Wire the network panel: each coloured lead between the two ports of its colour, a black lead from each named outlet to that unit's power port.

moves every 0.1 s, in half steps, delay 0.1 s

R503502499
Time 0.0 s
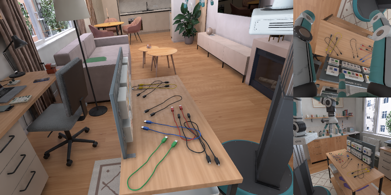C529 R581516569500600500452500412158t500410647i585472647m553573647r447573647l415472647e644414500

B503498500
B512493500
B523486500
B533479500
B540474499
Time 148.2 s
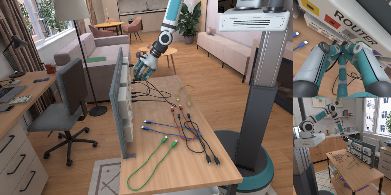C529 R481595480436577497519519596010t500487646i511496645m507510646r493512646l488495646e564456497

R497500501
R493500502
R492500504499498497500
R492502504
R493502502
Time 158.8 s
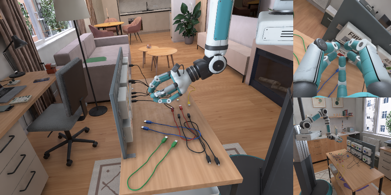C529 R501582405409541496509529595024t500480647i520493646m512516646r488517646l481494647e572457413

R528504489489544490500
R521520484487548489500
R518528481487550489500
R516538480488550487500
R515544482488550487500
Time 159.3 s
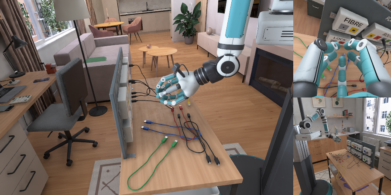C529 R508584402417550526547536581024t500480646i520494646m512516646r488517646l481494647e580455401

R511548483487550489500
R509550482487550489500
R508554484488550487500
R508558484486550486500
R506560483485550488500
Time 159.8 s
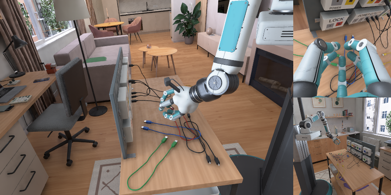C529 R511598397443563553581536546024t500480646i520494646m512516646r488517646l481494647e579467392

R504562484487550489500
R504566484487550489500
R505568485485550488500
R504570484485550488500
R502572488487548489500
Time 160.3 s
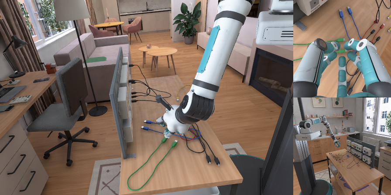C529 R513616392478575563596529499024t500480646i520494646m512516646r488517646l481494647e573487391

R502574490487546489500
R501574492487542489500
R502564494491528495500
R503548497496512499500
R503526499
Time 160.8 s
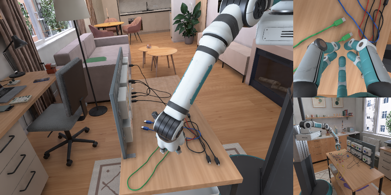C529 R514635390510581557590518459024t500480647i520494646m512516646r488517646l481494647e570516396

hold
R500500500
hold
hold
R503506516500504500500
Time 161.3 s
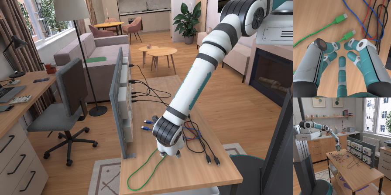C529 R513639389511582557589518458024t500480647i520494646m512516646r488517646l481494647e571521397

R503512533500508500500
R506520543497510501500
R505522540497510501500
R505524532500508500500
R506526525
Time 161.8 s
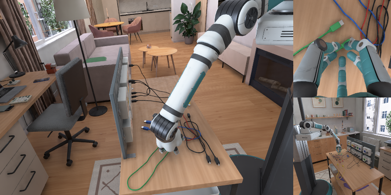C529 R514643398515582555586517451024t500480647i520494646m512516646r488517646l481494647e568520400

R505522517500502500500
R505516508
R508508503
R511504500
R513502498
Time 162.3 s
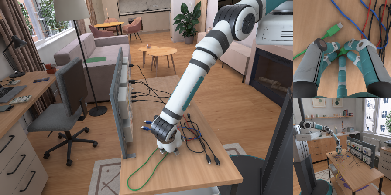C529 R515647401516582555585517450024t500480646i520494646m512516646r488517646l481494647e568525403

R513500498
R513500498
R513502498
R509504499
R504508499
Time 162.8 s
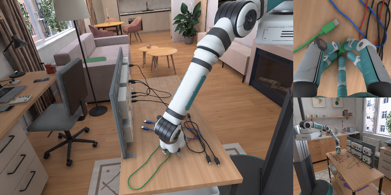C529 R518647400516582555585517450024t500480646i520494646m512516646r488517646l481493647e568522401

hold
hold
Rt500502500i499500500m499499500r498500501l499502501
Rt500505500i496501500m497496500r500497501l502503501
Rl503503501
Rt500504500i496502500m498496500r501497501
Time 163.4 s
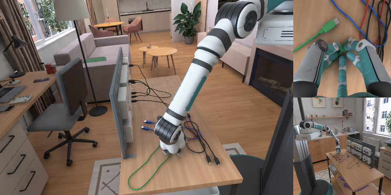C529 R518648400516582555585517450019t500483647i518494646m510515647r491514646l485494646e568523401

Rt500502499i498501499m499498499r500499500l501501499
Rt500503498i496502498m497496497r502497498l504502498
R503502503t500503498i496501498m496496497r502497498
Rt500502499
R502498501
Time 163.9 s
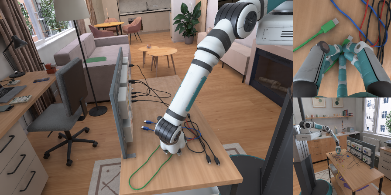C529 R518648400516582555585517450010t500487645i513496645m507510645r493512645l488495645e568523401

R502494501t500501500
R502492501
R502490501t500500501i501500502m501501502r499499501l500501501
R502486501t500499501i501500501m501501501r499500500l500501500
R502480501t500501499i498501499m499498499r501497498l503502498
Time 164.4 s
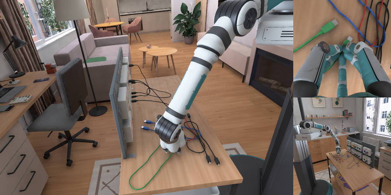C529 R518646400516582555585517450011t500487646i513496646m508510646r492512646l487495646e568521401

R504476501t500501501i499500501m500500501r500498501l501501501
R502472501t500501500i498501499m499499499r501497499l503501499
R502472501t500502499i497501498m498498498l504502498
R502480501t500501500i499500500m500500501r500498500l500501500
Rt500500501i500500501
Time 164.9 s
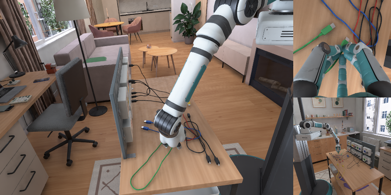C529 R518639400516582555585517450009t500488646i512496645m507510645r493512646l489496646e567513400

Rr500498501
Rr500497500
Rl501501499
Rr501497499
hold
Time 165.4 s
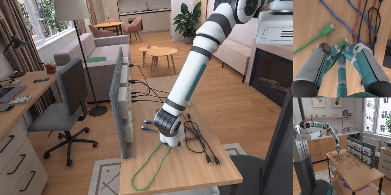C529 R518639400516582555585517450010t500487647i512496647m508511647r492511648l487495647e566512400

R502504501l502502499
R502516501r501498498l502503499
R504530501
R504536501
R502536501
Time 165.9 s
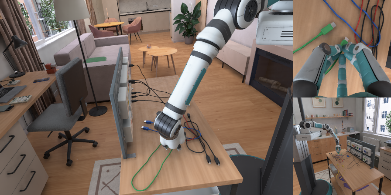C529 R518643400516582555585517450010t500487647i512496647m508511647r493511647l488496647e567516401

R502526501r501497499
R502514501l502503499
Rr501496498
Rl502503498
Rm499499499
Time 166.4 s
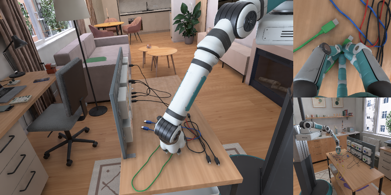C529 R518648400516582555585517450010t500487647i512496647m508511647r493511647l488496647e568523401

R504502501
Rt500499499i501500500m500501499r500497498l500503498
Rt500495500i504499500m502504500r497501499l497502499
Rt500492500i507498500m505508500r495504499l492501499
Rr494505499l492500499
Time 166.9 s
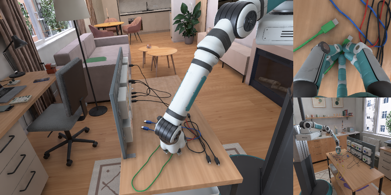C529 R518648400516582555585517450011t500486647i513496647m508511646r492511646l487495646e568523401

Rm503504500r495505499l492500499
Rm501501500r496505500l493499500
R501498498r496504502l494499502
R501484492r497504503
R498468482l496499503
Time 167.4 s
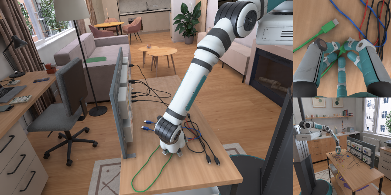C529 R518648400516582555585517450025t500479647i519494647m512517646r487516644l480495644e568522401

R491456461r501500501l501499502
R486454446r502499500l503499501
R491470461r503498500
hold
Rr501499500
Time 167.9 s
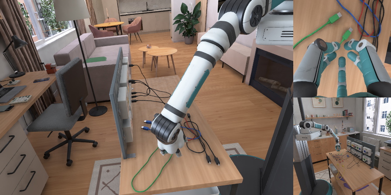C529 R515638390516582555585517450026t500479647i519494647m512517646r487517647l479494647e570519398

Rl501500500
hold
hold
R496502494499488502500
R488504487501478503500
R491502488502484501500
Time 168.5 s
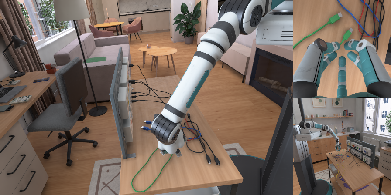C529 R515638390514582555587517453026t500479647i519494647m512517646r488517647l480494647e570519397

hold
R502500501
hold
R503502503
R508506518500504500500
R516510533502508501500
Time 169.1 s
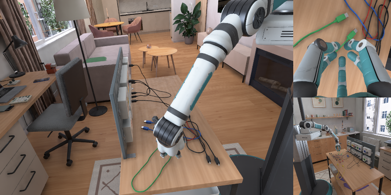C529 R513639389510582557590518459026t500479647i519494647m512517646r488517647l480494647e571520396

R519516541502510501500
R520522544503512499500
R516526538503510499500
R513528528503508499500
R508524518502504501500
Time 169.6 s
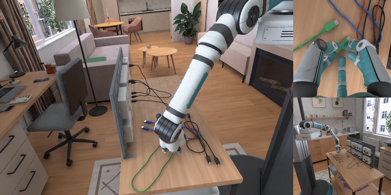C529 R518643399515581557586518452026t500479647i519494647m512517646r488517647l480494647e568520400

R507518511
R509510505
R510504502
R508504501
R504508499
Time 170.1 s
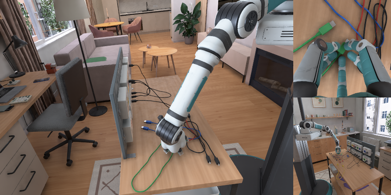C529 R519647401516580558585519450025t500479647i519494647m512517646r488516646l481493647e569523401

R504508501
Rt500504500i496501500m499498501r500498501l502502501
Rt500506500i495501500m498496500r501498501l503503501
Ri495502500m497496500r501497501
Rt500502499i498501499m499498499r499500500l500502499
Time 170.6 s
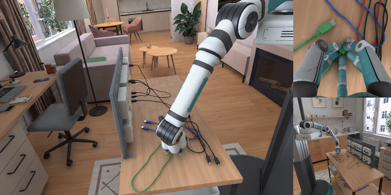C529 R520648401516580557585519451020t500482647i517494647m512516647r491514646l485493646e569523401

Rt500504498i494502498m496495498r501496499l504503498
Rt500501500i499500500m498498500r499499501l499502500
Rt500502501i498500501m498498501r498501502l498501501
R502498501t500501500i499500500m499499500r500499500l501502500
R502498501t500503498i495502497m497496497r501496498l504503498
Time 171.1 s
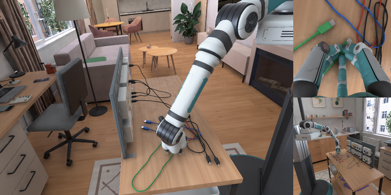C529 R520648401516580558585519450012t500486647i513496647m509512647r492512646l487494646e569523401

R502496501t500504498i495502497m497496497r502495498l506503498
R502492501
R502488501
R502484501t500502499
R502478501
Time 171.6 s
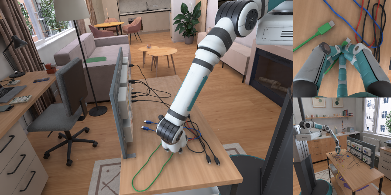C529 R520646401516580558585519451009t500488646i510497645m507510645r493512646l488495647e568521400

R504474501
R502468501
R502474501
R502488501
hold
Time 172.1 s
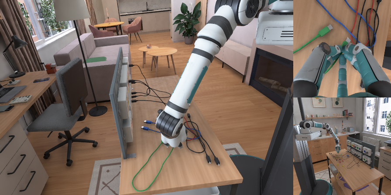C529 R520639401516580558585519451009t500488646i510497645m507510645r493512646l488495647e567512400

hold
hold
R506478506501500498500
R510452512501498496500
R515434523500488494500
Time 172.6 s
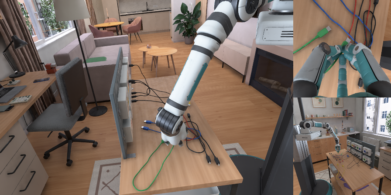C529 R520636402517580558585518451009t500488646i510497645m507510645r493512646l488495647e567510400

R523428532500478489500
R525426543498472487500
R525428549498468487500
R524434558497466486500
R526440563495466485500
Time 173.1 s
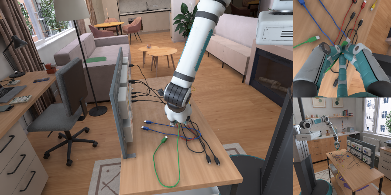C529 R525616412510579560596508473009t500488646i510497645m507510645r493512646l488495647e567484402

R525446571493468485500
R522450574493468485500
R520454580490468486500
R520458586490468488500
R517464593488468487500
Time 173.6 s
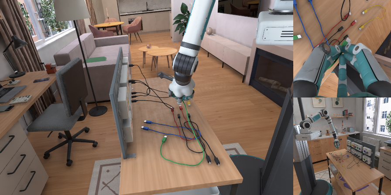C529 R531602433503584555600494504009t500488646i510497645m507510645r493512646l488495647e569461413

R514468597485470488500
R510474601484470492500
R507480605483470494500
R502486607484468496500
R495490607484468498500
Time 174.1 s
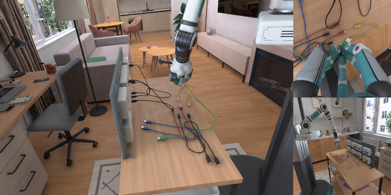C529 R533595460496591542593488534009t500488646i510497645m507510645r493512646l488495647e573445435

R490496605485468501500
R485502601486468503500
R482510596487466506500
R477512587488468510500
R477514575484484515500
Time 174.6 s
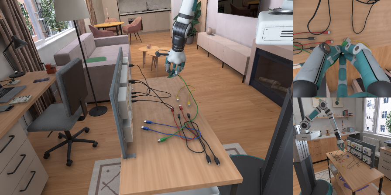C529 R528595487483595525578497563009t500488646i510497645m507510645r493512646l488495647e577442459

R477514562478498520500
R478516556475504523500
R474518554476502525500
R470522553485490522500
R466524553495476519500
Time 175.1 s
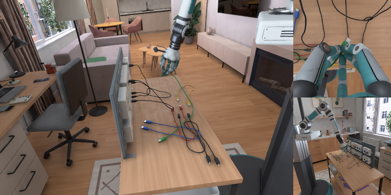C529 R520600503464593505573525564009t500488646i510497645m507510645r493512646l488495647e579448478

R463524548500468517500
R462526546505468515500
R461526543507468515500
R460528539507468515500
R457528536507466515500
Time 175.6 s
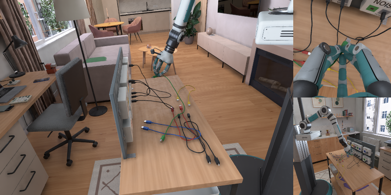C529 R510605514452588496550532581009t500488646i510497645m507510645r493512646l488495647e577461491

R456530533509468516500
R457530531509468516500
R455532530509470516500
R443540535511480517500
R431548537512492515500
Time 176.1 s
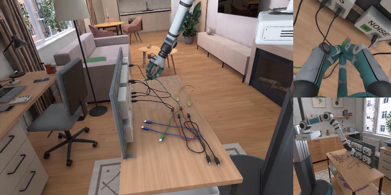C529 R495615524442580485516529594009t500488646i510497645m507510645r493512646l488495647e575477498

R432550535510498512500
R442544532509500512500
R459536530507500511500
R473526526505502508500
R488514517
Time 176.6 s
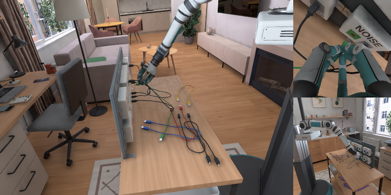C529 R480626533434575490511523597009t500488646i510497645m507510645r493512646l488495647e572500500

hold
hold
hold
hold
hold
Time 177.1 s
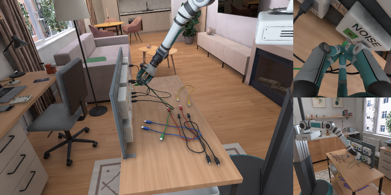C529 R478627535434574491511522597009t500488646i510497645m507510645r493512646l488495647e572504500

R496502499501498498500
R492504499500498494500
R487504500500498489500
R489504500500500489500
R491504501
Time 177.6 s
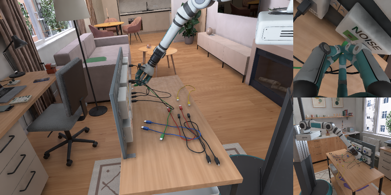C529 R476628535438578490511521597009t500488646i510497645m507510645r493512646l488495647e572506499

R494504500
R496504501
R496504499
R492504497
R488502498
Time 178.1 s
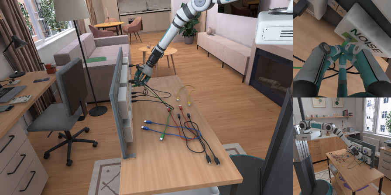C529 R474629535439579491512521597009t500488646i510497645m507510645r493512646l488495647e571509498

hold
hold
hold
hold
hold
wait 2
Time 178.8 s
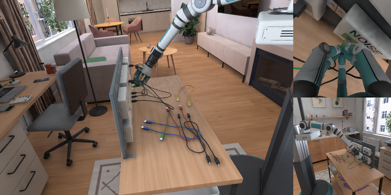C529 R473629535439579491512521597009t500489646i510497645m506510645r491512647l488495647e571510497

hold
hold
hold
hold
hold
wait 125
